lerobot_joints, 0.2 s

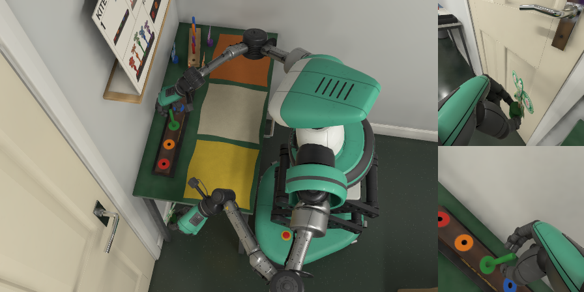R joints 87 38 -62 103 52 -84 47, 605 -99 896, -1 -1 -100, 99 15 -1, 26, tips 15 26 124, 24 67 125, 6 67 125, -10 40 66, -22 39 59. L joints 92 84 -83 139 34 -84 141, 516 304 883, 58 -22 -78, -37 -93 -1, 11, tips 15 -29 124, 15 -65 125, 6 -45 62, -10 -43 56, -22 -42 51. Torso joints 147. Base. Camera 278 706 2293, 8 -44 -89, -99 -14 -2
{"right_j1.pos": 87.0, "right_j2.pos": 38.4, "right_j3.pos": -62.2, "right_j4.pos": 102.8, "right_j5.pos": 51.9, "right_j6.pos": -84.5, "right_j7.pos": 46.9, "right_grip.pos": 27, "right_thumb_x.pos": 14.7, "right_thumb_y.pos": 26.2, "right_thumb_z.pos": 124.4, "right_index_x.pos": 24.1, "right_index_y.pos": 66.8, "right_index_z.pos": 125.0, "right_middle_x.pos": 6.4, "right_middle_y.pos": 67.3, "right_middle_z.pos": 125.3, "right_ring_x.pos": -10.0, "right_ring_y.pos": 40.2, "right_ring_z.pos": 66.1, "right_little_x.pos": -21.5, "right_little_y.pos": 38.7, "right_little_z.pos": 59.3, "left_j1.pos": 92.4, "left_j2.pos": 83.5, "left_j3.pos": -82.9, "left_j4.pos": 139.0, "left_j5.pos": 33.5, "left_j6.pos": -84.4, "left_j7.pos": 140.9, "left_grip.pos": 11, "left_thumb_x.pos": 14.8, "left_thumb_y.pos": -29.2, "left_thumb_z.pos": 123.9, "left_index_x.pos": 15.0, "left_index_y.pos": -64.6, "left_index_z.pos": 124.9, "left_middle_x.pos": 6.4, "left_middle_y.pos": -44.7, "left_middle_z.pos": 62.4, "left_ring_x.pos": -10.1, "left_ring_y.pos": -43.2, "left_ring_z.pos": 55.6, "left_little_x.pos": -22.0, "left_little_y.pos": -42.2, "left_little_z.pos": 50.5, "t1.pos": 146.6, "forward.pos": 0.0, "left.pos": 0.0, "turn_left.pos": 0.0}

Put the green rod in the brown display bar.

{"right_j1.pos": 87.1, "right_j2.pos": 38.4, "right_j3.pos": -62.2, "right_j4.pos": 102.8, "right_j5.pos": 51.9, "right_j6.pos": -84.5, "right_j7.pos": 46.9, "right_grip.pos": 17, "right_thumb_x.pos": 14.7, "right_thumb_y.pos": 31.2, "right_thumb_z.pos": 124.4, "right_index_x.pos": 24.1, "right_index_y.pos": 62.8, "right_index_z.pos": 125.0, "right_middle_x.pos": 6.4, "right_middle_y.pos": 62.3, "right_middle_z.pos": 125.3, "right_ring_x.pos": -10.1, "right_ring_y.pos": 40.2, "right_ring_z.pos": 66.2, "right_little_x.pos": -21.3, "right_little_y.pos": 38.6, "right_little_z.pos": 59.2, "left_j1.pos": 92.4, "left_j2.pos": 83.6, "left_j3.pos": -82.9, "left_j4.pos": 139.0, "left_j5.pos": 33.5, "left_j6.pos": -84.4, "left_j7.pos": 140.9, "left_grip.pos": 0, "left_thumb_x.pos": 16.0, "left_thumb_y.pos": -41.2, "left_thumb_z.pos": 120.8, "left_index_x.pos": 17.4, "left_index_y.pos": -51.9, "left_index_z.pos": 121.5, "left_middle_x.pos": 6.3, "left_middle_y.pos": -44.7, "left_middle_z.pos": 62.4, "left_ring_x.pos": -10.2, "left_ring_y.pos": -43.5, "left_ring_z.pos": 55.5, "left_little_x.pos": -21.7, "left_little_y.pos": -42.2, "left_little_z.pos": 50.5, "t1.pos": 146.6, "forward.pos": 0.2, "left.pos": 0.0, "turn_left.pos": 0.0}
